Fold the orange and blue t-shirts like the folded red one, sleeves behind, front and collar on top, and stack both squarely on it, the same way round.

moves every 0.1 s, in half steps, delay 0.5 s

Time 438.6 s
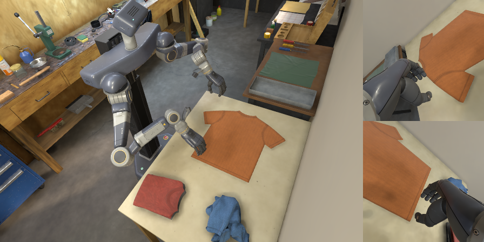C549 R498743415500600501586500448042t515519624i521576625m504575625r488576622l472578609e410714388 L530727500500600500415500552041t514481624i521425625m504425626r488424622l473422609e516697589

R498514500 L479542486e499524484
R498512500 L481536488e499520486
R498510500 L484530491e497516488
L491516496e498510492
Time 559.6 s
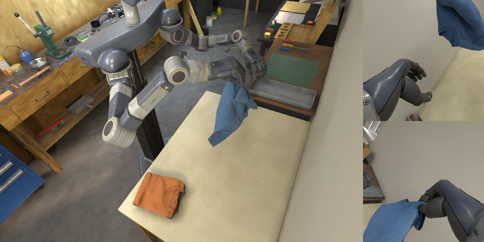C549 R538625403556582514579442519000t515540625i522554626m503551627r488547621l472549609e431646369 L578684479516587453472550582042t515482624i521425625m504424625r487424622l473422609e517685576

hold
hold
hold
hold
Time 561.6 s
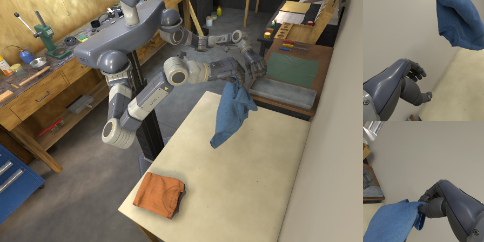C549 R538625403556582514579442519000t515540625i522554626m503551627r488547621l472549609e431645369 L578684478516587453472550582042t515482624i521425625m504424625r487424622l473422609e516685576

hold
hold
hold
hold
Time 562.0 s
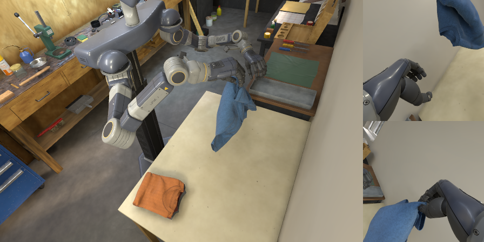C549 R538625403556582514579442519000t515540625i522554626m503551627r488547621l472549609e431645369 L578684479516587453472550582042t515482624i521425625m504424625r487424622l473422609e516685576

hold
hold
hold
hold
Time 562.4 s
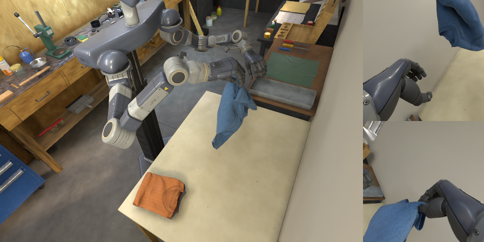C549 R538625403556582514579442519000t515540625i522554626m503551627r488547621l472549609e431645369 L578684478516587453472550582042t515482624i521425625m504424625r487424622l473422609e516685576

hold
hold
hold
hold
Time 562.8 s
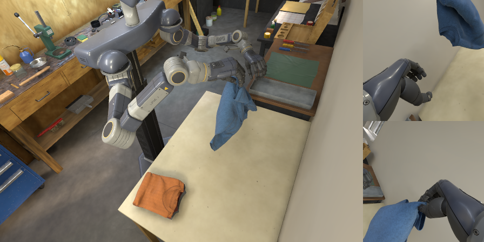C549 R538625403556582514579442519000t515540625i522554626m503551627r488547621l472549609e431645369 L578684478516587453472550582042t515482624i521425625m504424625r487424622l473422609e516685576

hold
hold
hold
hold
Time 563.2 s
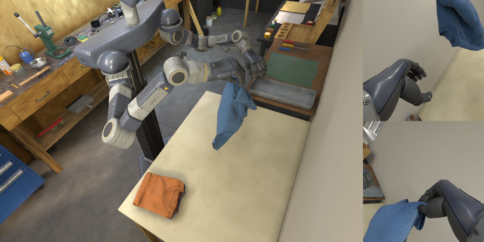C549 R538625403556582514579442519000t515540625i522554626m503551627r488547621l472549609e431645369 L578684479516587453472550582042t515482624i521425625m504424625r487424622l473422609e516685576

hold
hold
hold
hold
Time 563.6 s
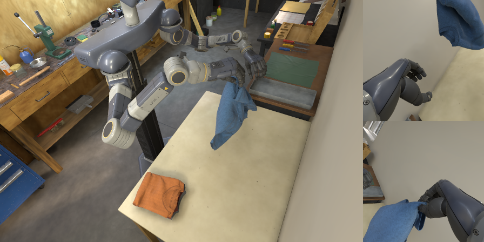C549 R538625403556582514579442519000t515540625i522554626m503551627r488547621l472549609e431645369 L578684478516587453472550582042t515482624i521425625m504424625r487424622l473422609e516685576

hold
R496510499 L497498505498502498500
R495520497500500502500 L496496509
R497528495498500502500 L496496511496504499500
R496532493498500502500 L497498513494504499500
R496536493499500504500 L497498515494504499500
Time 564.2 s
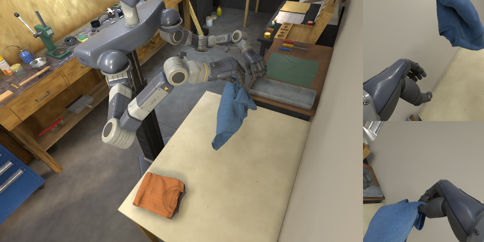C549 R538625403556582514579442519000t515540625i522554626m503551627r488547621l472549609e431645369 L578684479516587453472550582042t515482624i521425625m504424625r487424622l473422609e516685576

R494540493 L497496515493506497500
R494542491499500504500e490520502 L495496513493506497500
R496544491499500504500e488520503 L495496515493506497500
R496546491499500504500e491524504 L496496517493506497500
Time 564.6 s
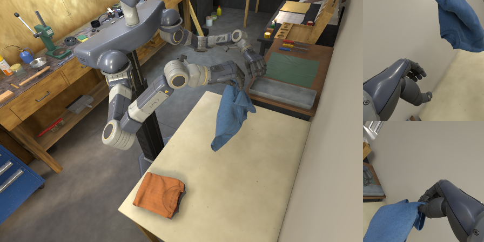C549 R538629402555582513580443520000t515540625i522554626m503551627r488547621l472549609e430648369 L578684480516585450474552581042t515482624i521425625m504424625r487424622l473422609e515687576

R494546491499500504500e491526504 L496496517494506499500
R494544491499500504500e491524504 L495496515494506499500
R496544491499500504500e493524506 L495496515493506497500
R496542491499500504500e493522506 L497498515493506497500
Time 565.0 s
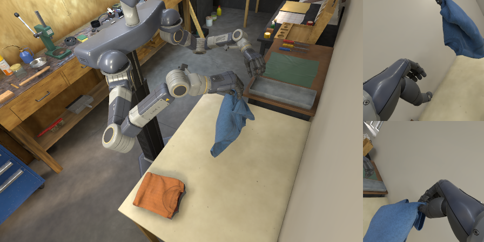C549 R537638400553584513582446520000t515540625i521554626m503551627r488547621l472549609e428653369 L578683483515583446478556580042t515482624i521425625m504424625r487424622l473422609e512689575

R496540491e491522506 L495498515494506499500
R496538493498500502500 L495496513494506499500
R496534493499500504500 L497498513494506499500
R495530495 L498498511496504499500
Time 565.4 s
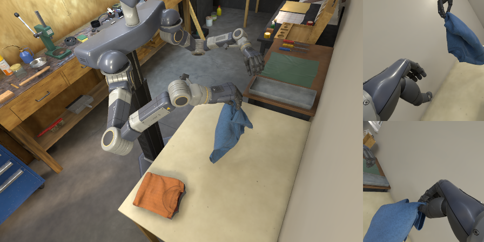C549 R537648398550586512584449520000t515540625i521554626m503551627r488547621l472549609e425659370 L577683486513580441482561578042t515482624i521425625m504424625r487424622l473422609e510691575

R495524497498498502500 L498498509498502498500
R498512498
R498502500500500500500 L497498503
hold
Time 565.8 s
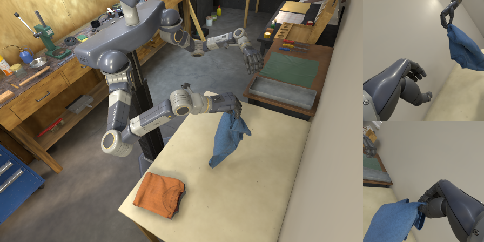C549 R536658396548587511585451520000t515540625i522554626m503551627r488547621l472549609e423664371 L577682489511576436487565575042t515482624i521425625m504424625r487424622l473422609e509693574

hold
hold
hold
hold
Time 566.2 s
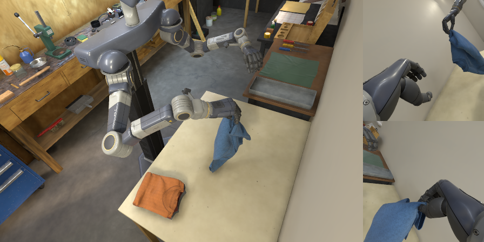C549 R536663395546588511586453521000t515540625i522554626m503551627r488547621l472549609e423666372 L577682491511575434489567574042t515482624i521425625m504424625r487424622l473422609e508693574

hold
hold
hold
hold
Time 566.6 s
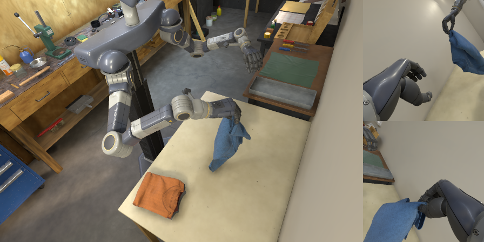C549 R536663395546588511586453521000t515540625i522554626m503551627r488547621l472549609e422667372 L576682491511575434489567574042t515482624i521425625m504424625r487424622l473422609e508693574

hold
hold
hold
hold
hold
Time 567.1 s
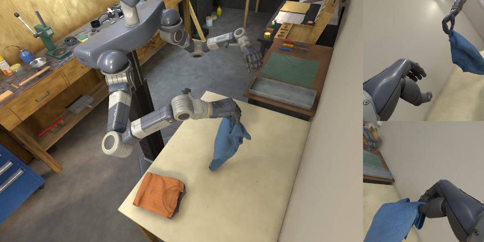C549 R536663395546588511586453521000t515540625i522554626m503551627r488547621l472549609e422666372 L576682491511575434489567574042t515482624i521425625m504424625r487424622l473422609e508693574

hold
hold
hold
hold
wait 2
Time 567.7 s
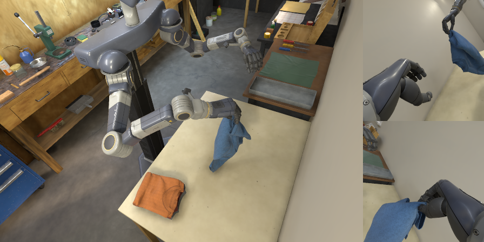C549 R536663395546588511586453521000t515540625i522554626m503551627r488547621l472549609e422666372 L577682491511575434489567574042t515482624i521425625m504424625r487424622l473422609e508693574

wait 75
R499506506
R503516512500500502500 L500500502502498502500
R507522513
R507522515498500502500 L501500504504498499500
R508524517499500504500 L503500503504496501500
R508528519e509502502 L503500503504496501500
R508530519498500502500 L501500504504496501500
R509530521498500502500 L503502503506496501500
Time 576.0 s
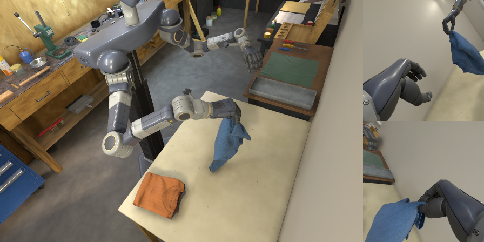C549 R536665396545589511586453521000t515540625i522554626m503552627r488547621l472549609e423667373 L577682491511575435488566574042t515482624i521425625m504424625r487424622l473422609e508693574

R511530522499500504500 L503502503506496501500
R511532524 L503500503504496501500
R513534524499500504500 L505502505504496501500
R514536526 L505502505506496501500
